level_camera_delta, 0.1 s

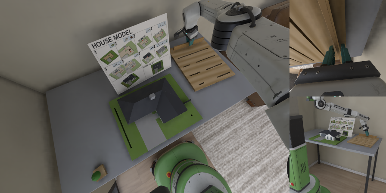R 334 522 638, 40 90 17, -39 0 92, 24. Base. Head -29 69. Camera 1349, 0 93 36, 100 0 0

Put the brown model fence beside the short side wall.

R500500500500500500476 B500500500 E500500
